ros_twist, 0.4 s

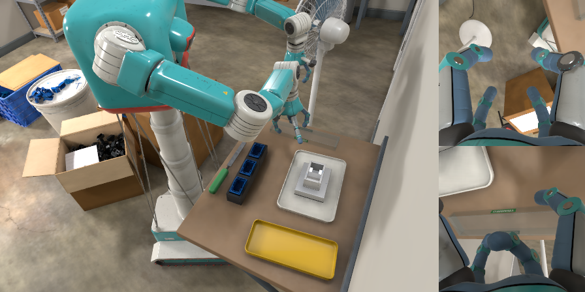R 468 -99 81, 13 -9 -99, -13 99 -11, 72, tips 0 -102 102, 43 0 124, 0 -17 79, -43 0 124. L 502 120 126, 1 -3 -100, -21 -98 3, 64, tips 0 39 123, 39 0 123, 0 -39 123, -39 0 123. Base. Camera 309 -866 813, -9 69 -72, 99 2 -10

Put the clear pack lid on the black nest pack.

right_twist: {linear: {x: 0.055, y: 0.050, z: -0.013}, angular: {x: -0.47, y: -0.18, z: 1.27}}
right_gripper: {position: 0.072}
right_thumb: {thumb_x: 0.000, thumb_y: 0.000, thumb_z: 0.000}
right_index: {index_x: 0.000, index_y: 0.000, index_z: 0.000}
right_middle: {middle_x: 0.000, middle_y: 0.000, middle_z: 0.000}
right_ring: {ring_x: 0.000, ring_y: 0.000, ring_z: 0.000}
left_twist: {linear: {x: 0.000, y: 0.000, z: 0.000}, angular: {x: 0.00, y: 0.00, z: 0.00}}
left_gripper: {position: 0.064}
left_thumb: {thumb_x: 0.000, thumb_y: 0.000, thumb_z: 0.000}
left_index: {index_x: 0.000, index_y: 0.000, index_z: 0.000}
left_middle: {middle_x: 0.000, middle_y: 0.000, middle_z: 0.000}
left_ring: {ring_x: 0.000, ring_y: 0.000, ring_z: 0.000}
cmd_vel: {linear: {x: 0.000, y: 0.000}, angular: {z: 0.000}}
